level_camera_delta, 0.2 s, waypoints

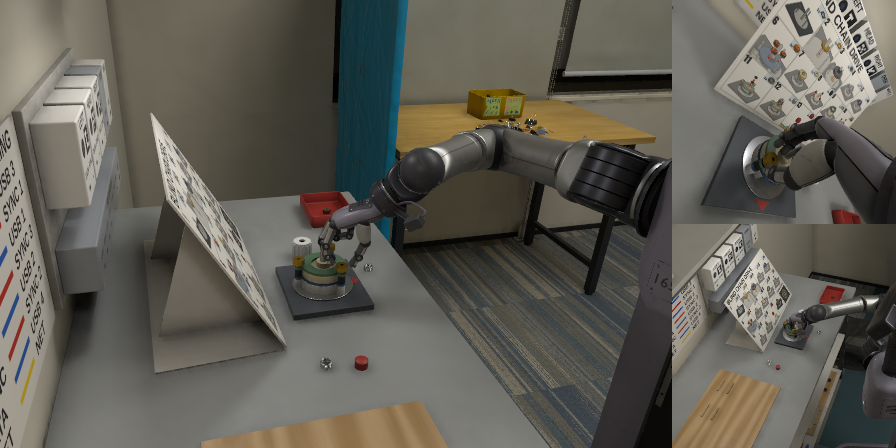R 27 462 822, -12 99 1, -99 -12 10, 23, tips 11 21 104, 20 57 105, 5 57 105, -9 36 49. Base. Camera 546, 2 43 90, 100 -4 0

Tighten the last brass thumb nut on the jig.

R500500500500440500503t501498500i500501500m500502500r500499504 B500500500
